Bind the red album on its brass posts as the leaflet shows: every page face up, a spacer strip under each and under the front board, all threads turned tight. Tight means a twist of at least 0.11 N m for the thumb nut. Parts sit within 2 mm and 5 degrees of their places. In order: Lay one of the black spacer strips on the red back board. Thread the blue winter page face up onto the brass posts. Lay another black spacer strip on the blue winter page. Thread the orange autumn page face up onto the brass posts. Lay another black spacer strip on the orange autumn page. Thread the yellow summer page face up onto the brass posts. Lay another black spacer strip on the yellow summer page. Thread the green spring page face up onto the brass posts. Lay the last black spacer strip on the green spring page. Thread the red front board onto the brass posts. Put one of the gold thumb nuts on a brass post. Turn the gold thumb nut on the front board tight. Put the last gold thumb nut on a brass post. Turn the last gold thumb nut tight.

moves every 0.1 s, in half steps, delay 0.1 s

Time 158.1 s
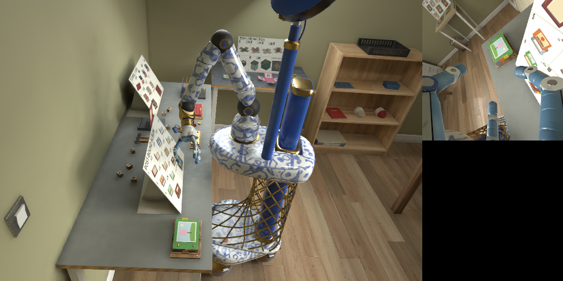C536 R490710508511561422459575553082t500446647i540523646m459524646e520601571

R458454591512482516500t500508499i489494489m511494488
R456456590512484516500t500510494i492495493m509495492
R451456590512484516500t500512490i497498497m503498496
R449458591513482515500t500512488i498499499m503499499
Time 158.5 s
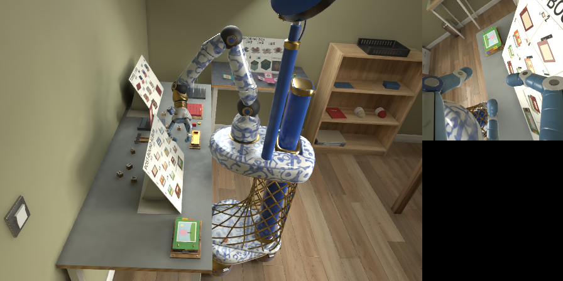C536 R481700528512569429444564553054t500457645i526515634m473516634e529597574

R449462591513482515500t500511492m501499499
R447462590511484514500t500506500i494497497m506496497
R445466589511484514500t500495504i499500500m501499500
R443470589513484515500t500497499
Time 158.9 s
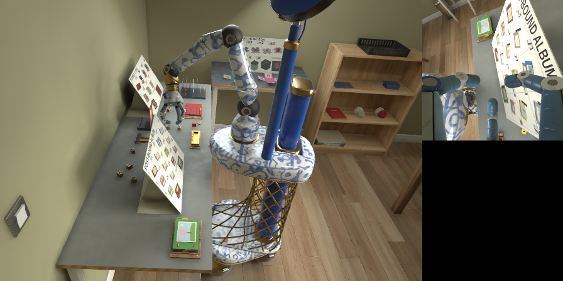C536 R470691548512577437431552550040t500471635i524514632m476514632e528598577

R440476587514484513500t500501496i502501501
R436482590514484513500t500505496
R434494589514482513500t500503498i496497498m504498498
R433504586516482514500t500507496i490494494m510494494
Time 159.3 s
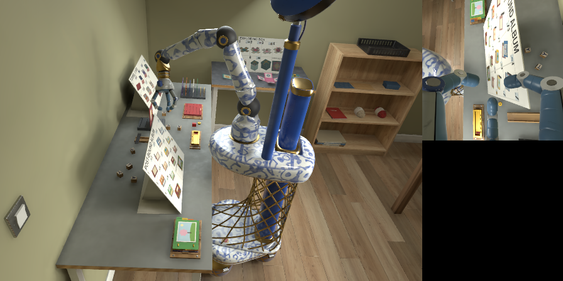C536 R457686568511584446421540546041t500470633i524514633m476513633e522601581

R433522582518482514500t500501499i501500500m499501500
R434538576518480514500t500500501
R435554567518480513500t500498502
R437568559518482513500t500499501
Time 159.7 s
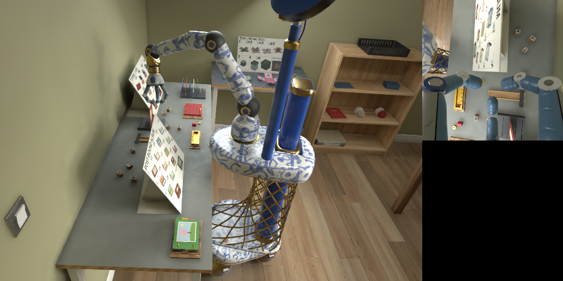C536 R443690587510590458411527537035t500473632i521512631m478512631e510609587

R439578549517482512500i501501501
R444586543517480510500
R447592536519480511500
R450596528519482511500
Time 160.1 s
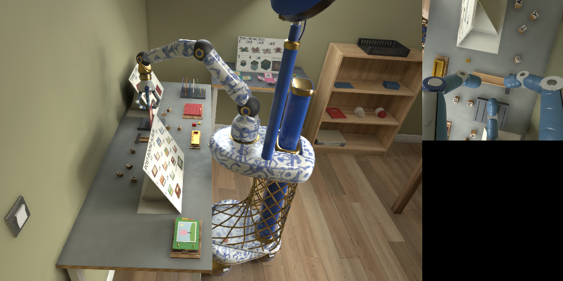C536 R430707599509595471405517527039t500472633i524514633m476514632e497621591

R453600523519482511500
R454602519517482510500
R456602515517480510500
R459600514517482510500
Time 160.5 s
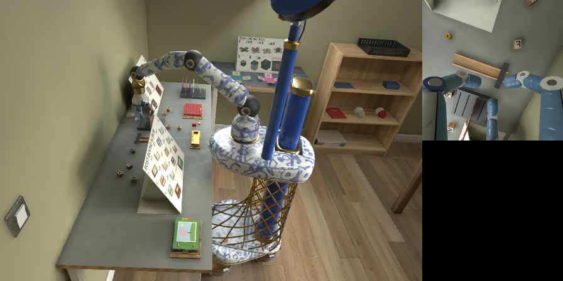C536 R420728605506599485401508515040t500472633i524514633m476514632e488634591

R462590512516484509500
R469578510514486508500
R476558509510490507500
R485538504508492506500
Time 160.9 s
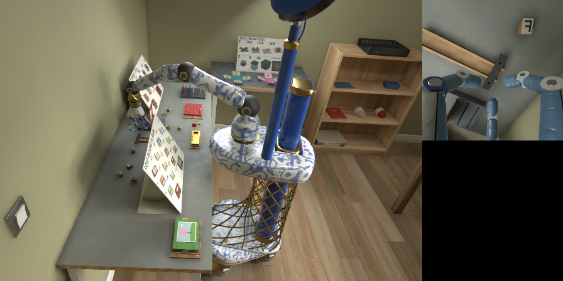C536 R412747608502600496400502503040t500472633i524514633m476514632e480648590

R493520501
hold
hold
hold
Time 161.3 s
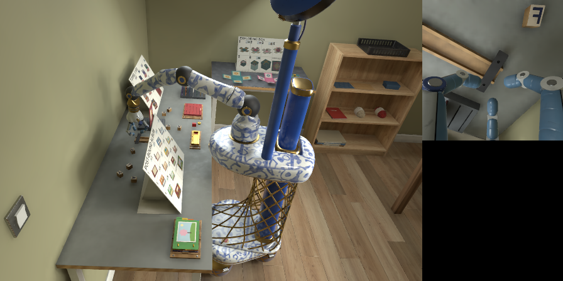C536 R410752609500600500400500499040t500472633i524514633m476514632e479652589

R498514499
R498528499
R498536499
R498538499502502501500
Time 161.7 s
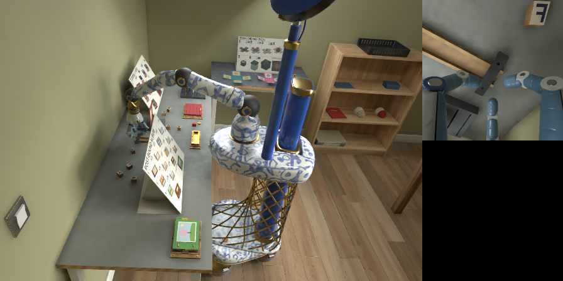C536 R409756609500600500400500499040t500472633i524514633m476514632e478654589

R500530500
R500520500
hold
R500502500
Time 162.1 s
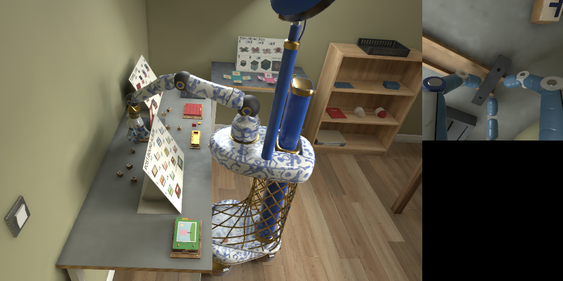C536 R409762609500600501400500500040t500472633i524514633m476514632e477658589

Rt500504500i498499500m502499500
Rt500506500i496497500m504498500
Ri496497500
Rt500503500i496497500m504498500
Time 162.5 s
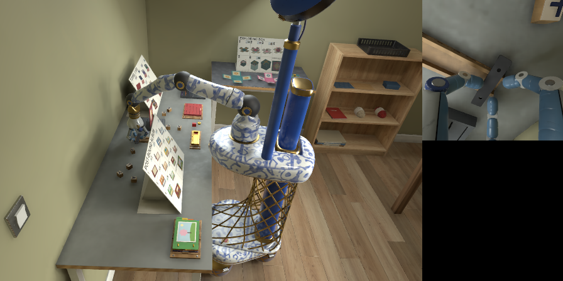C536 R409762609500600501400500500033t500477633i522512633m478513632e477659589

Rt500502500i495498500m504498500
Rt500503500i495498500m504498500
Rt500503500i495498500m504497500
Rt500499500i500499500m504497500
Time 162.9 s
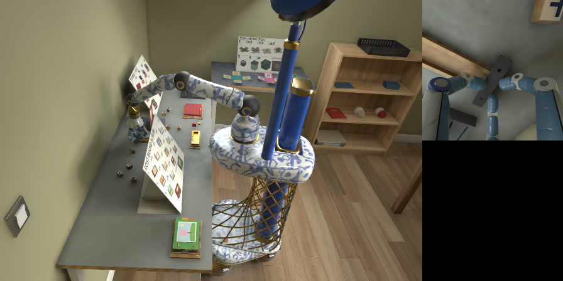C536 R409762609500600501400500500025t500479633i517510633m482511633e477658589

Rm504497499
Ri501500499m505497499
Rm504497500
Rt500502499i498499499m501499499
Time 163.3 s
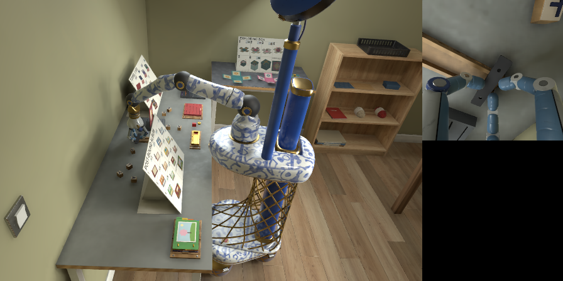C536 R409762609500600501400500500023t500478633i517510633m486509633e477658589

Rt500504498i496497498m501498498
hold
hold
Rm501497498
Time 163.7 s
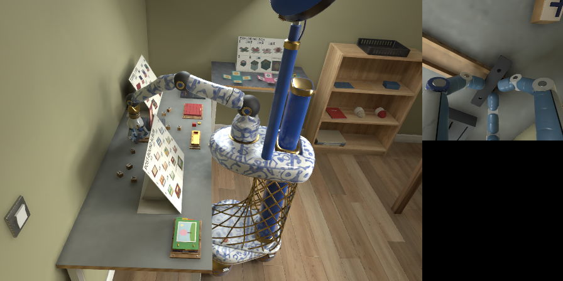C536 R409762609500600501400500500021t500478633i515509632m487509632e477658589

Ri499498499
Rm501497499
hold
R500498500
R500484496
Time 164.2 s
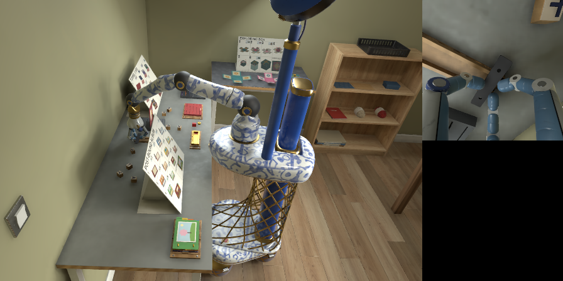C536 R409762609500600501400500500021t500478633i514509632m487509632e477658589

R499468488499502502500
R498448475498506505500
R497430462497510507500
R499418449496512509500
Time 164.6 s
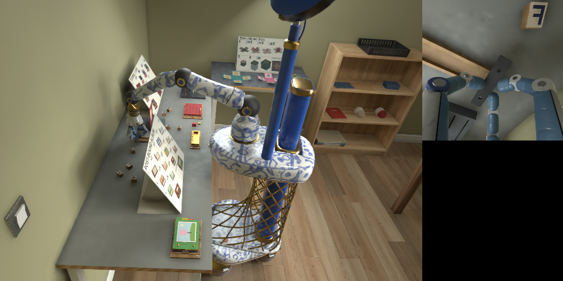C536 R409757607498600500400498501021t500478633i514509632m487509632e479652588

R498414440495516511500e527422459
R499414434495516511500t500504498i500497500m500496499e530426457
R501414433495516511500
R504414432495518511500
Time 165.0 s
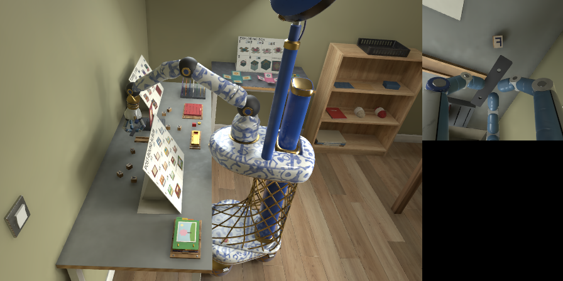C536 R408737594489599498401489513020t500478633i514509632m487509632e484635580

R508414432495518511500
R513416431493518510500
R517416431493518510500
R519420432494518508500
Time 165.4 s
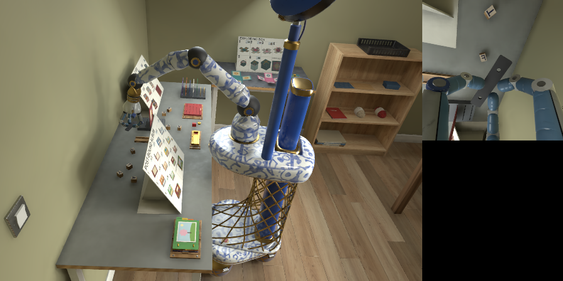C536 R409718578479598496406481527020t500478633i514509632m487509632e495620572

R524422430492518508500
R532426427492518508500
R537430427493518506500
R543436423491518505500
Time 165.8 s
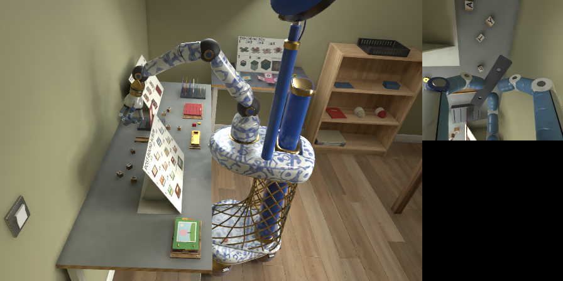C536 R414701563471595494412476541020t500478633i514509632m487509632e507609564

R549444423489518504500
R558454423490518502500
R563464421489520500500
R566476420490520498500
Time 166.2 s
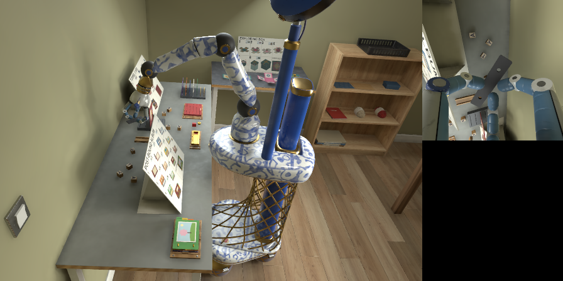C536 R425688545466594492420476555020t500478633i514509632m487509632e522601559

R570486422490518498500
R572496421489518495500
R572506421489518495500
R571514420490518493500
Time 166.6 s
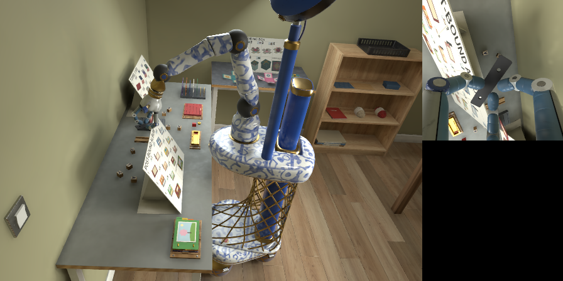C536 R440685527466593489429482568020t500478633i514509632m487509632e533596558

R570522422491518491500
R565528422491518491500
R562536420493518490500
R558542419495518491500
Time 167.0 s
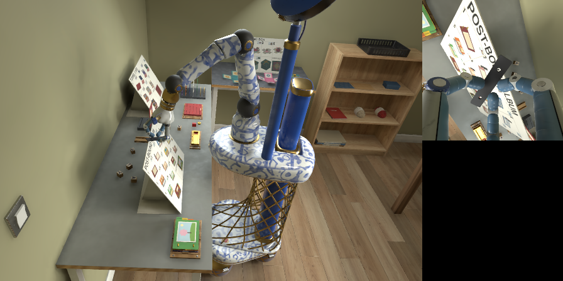C536 R455689509468594486438490578020t500478633i514509632m487509632e538595555

R554546419495520491500
R551550420496520489500
R549554419497520488500
R545560419499520488500
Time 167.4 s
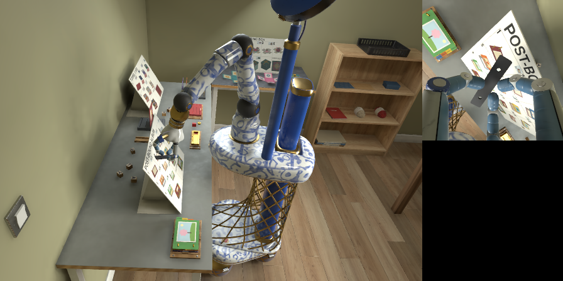C536 R467700491473596488450497587020t500478633i514509632m487509632e536598546

R540562419500520489500
R537562420500518489500
R535564421500520489500
R532566422500520489500
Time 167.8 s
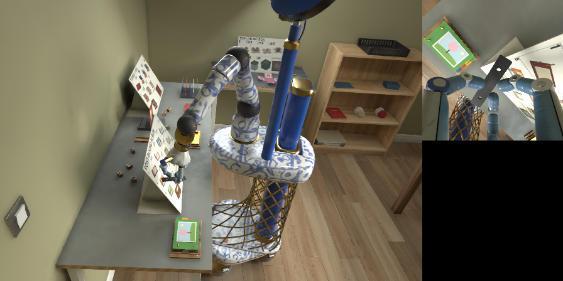C536 R476713473480598491464501593020t500478633i514509632m487509632e532606530

R530568422500520489500
R528568423501520487500
R529570421501522487500
R528572423502522490500
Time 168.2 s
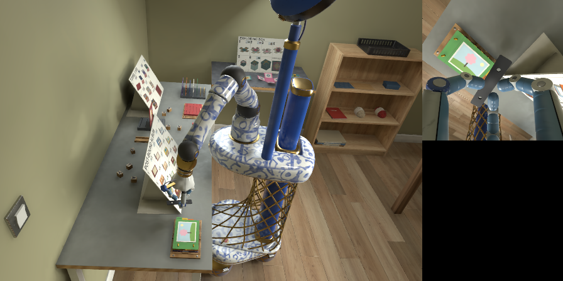C536 R483728456488599496479502598020t500478633i514509632m487509632e529620513

R527572424502520490500
R523564434500518491500
R519554447500516491500
R513538460499512493500
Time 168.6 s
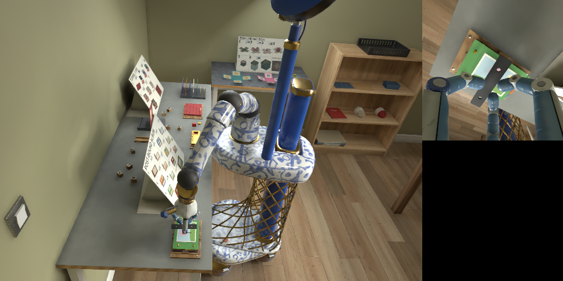C536 R489744440496600500495500600020t500478633i514509632m487509632e527638500

R510524474499508497500
R503510488
R502502496498500499500
hold
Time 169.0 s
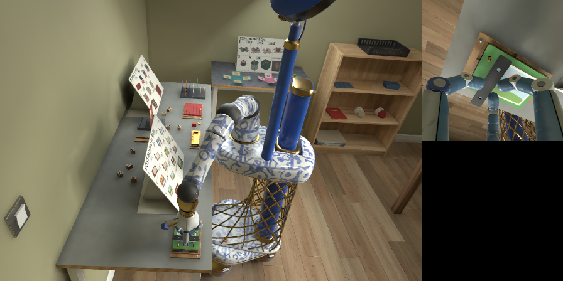C536 R492750434499600500501500600020t500478633i514509632m487509632e527648496

hold
hold
hold
R497498501
hold
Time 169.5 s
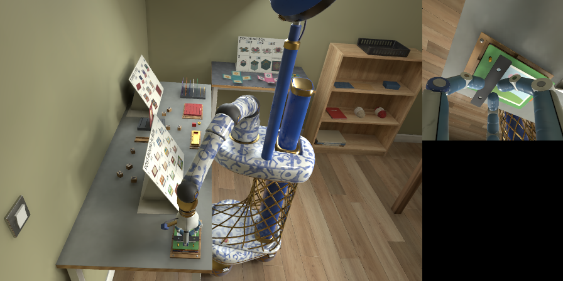C536 R492750433500600500501500600020t500478633i514509632m487509632e526647496

hold
R500498500
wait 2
R501504492500500504500
R501508483499498506500
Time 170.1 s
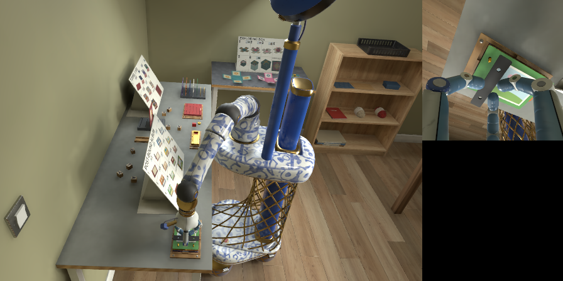C536 R491750434500600500501500600020t500478633i514509632m487509632e526647496

R501512483500498504500
R499514487500498504500
R501516494
R501514498
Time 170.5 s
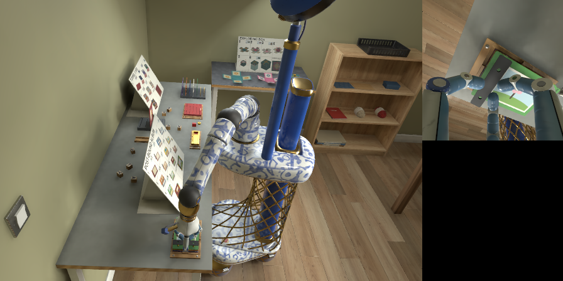C536 R491753430495600500500500600020t500478633i514509632m487509632e528651494

R500512500
R500512500
R500512500
R500510500
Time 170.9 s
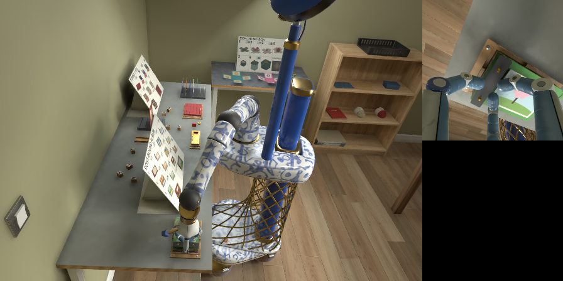C536 R491756430495600500500500600020t500478633i514509632m487509632e528654493

hold
hold
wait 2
Rt500502499i500499500m500499500
Rt500499500i499500500m501500500
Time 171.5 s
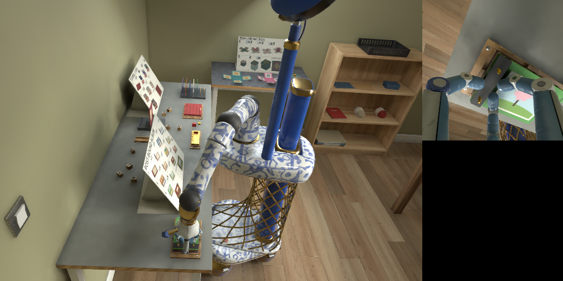C536 R491757430495600500500500600020t500478633i514509632m487509632e528654493

Ri501501500m499500500
Rt500498500i502501500m498501500
Rt500497500i503502500m497502500
Rt500496499i507503500m493504500
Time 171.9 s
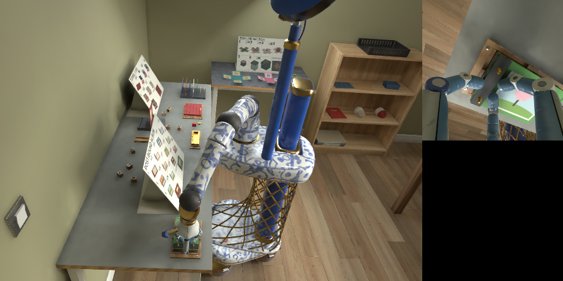C536 R491757430495600500500500600023t500476633i515510632m486509632e528654493

Rt500499499m493503500
hold
Rm497501501
Rt500501500
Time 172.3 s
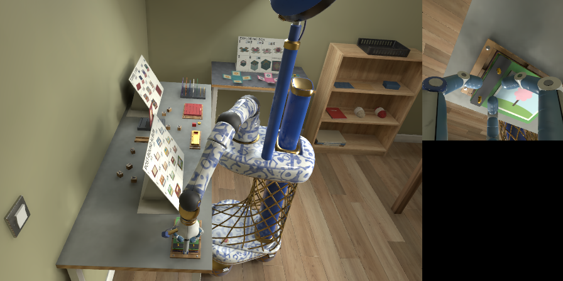C536 R491757430495600500500500600033t500474632i521512632m479512632e528654493

R500492500
R500480500
R499470502
R499470502
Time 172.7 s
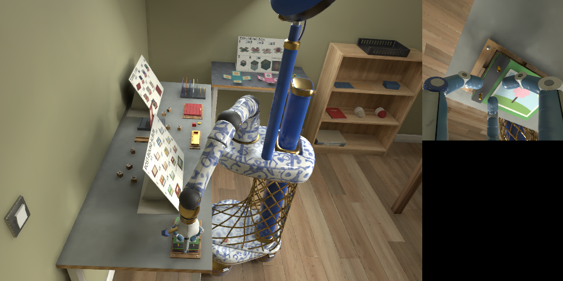C536 R491754430495600499500500600034t500475632i521512632m479513633e528653493

R500478500
R500490500
hold
hold
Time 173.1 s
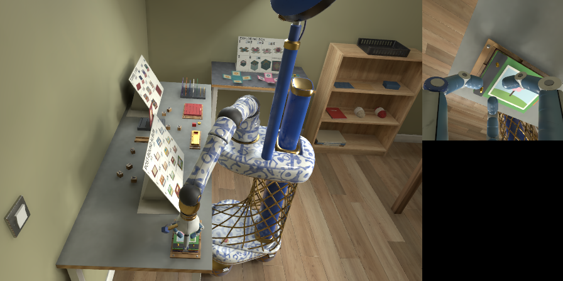C536 R491750430495600500500500600034t500475632i521512632m479513633e528650494

Rt500498502i502501502m498501502
Rt500486510i512507510m488507510
Rt500470515i530517516m470517515
Rt500452512i540523512m460523512
Rt500463505i536521504m464520504
